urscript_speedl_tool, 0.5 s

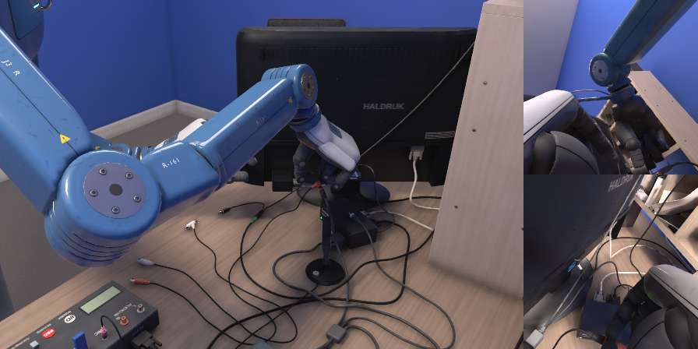R 125 535 921, -18 96 19, 98 16 12, 0, tips 25 51 154, 26 75 156, 9 64 89, -14 61 79, -31 59 72. L -37 485 914, 91 41 1, -41 91 -1, 8, tips 21 -45 177, 22 -87 178, 9 -62 106, -14 -57 94, -31 -56 85. Camera 659, 0 48 88, 100 0 0

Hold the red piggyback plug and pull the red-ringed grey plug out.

speedl(in_tool([-0.016, -0.067, -0.017, 0.46, 0.01, 0.42]), a=5) # right
rq_move(255) # right
set_thumb([0.000, 0.000, 0.000]) # right
set_index([0.000, 0.000, 0.000]) # right
set_middle([0.000, 0.000, 0.000]) # right
set_ring([0.000, 0.000, 0.000]) # right
set_little([0.000, 0.000, 0.000]) # right
speedl(in_tool([0.000, 0.000, 0.000, 0.00, 0.00, 0.00]), a=5) # left
rq_move(241) # left
set_thumb([0.000, 0.000, 0.000]) # left
set_index([0.000, 0.000, 0.000]) # left
set_middle([0.000, 0.000, 0.000]) # left
set_ring([0.000, 0.000, 0.000]) # left
set_little([0.000, 0.000, 0.000]) # left
